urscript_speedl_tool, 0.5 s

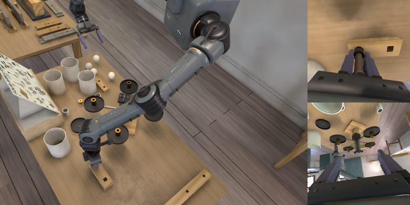R -246 797 1045, 49 62 -61, 79 0 62, 94. L -162 1064 449, 0 100 0, 42 0 -91, 27. Base. Camera 1145, 10 77 63, 99 -12 0

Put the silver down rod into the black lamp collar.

speedl(in_tool([0.000, 0.000, 0.000, 0.00, 0.00, 0.00]), a=5) # right
rq_move(0) # right
speedl(in_tool([0.025, -0.024, -0.142, 0.00, 0.00, 0.08]), a=5) # left
rq_move(255) # left
set_base([0.000, 0.000, 0.000])
